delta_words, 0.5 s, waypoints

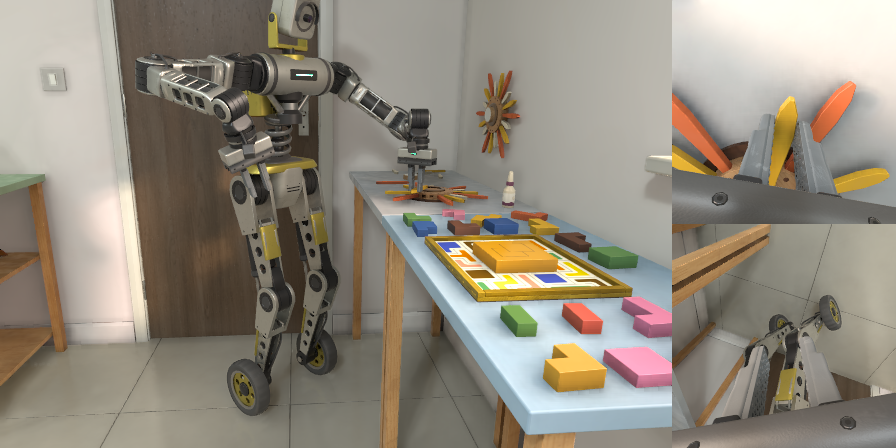R -180 205 1098, 21 92 34, -82 35 -45, 28. L 249 265 1448, 0 100 0, -82 0 57, 18. Base. Camera 1145, 0 26 97, 100 0 0

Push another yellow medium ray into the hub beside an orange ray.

R right 0 L left 11 down 23 near 30 ccw 3 close 10
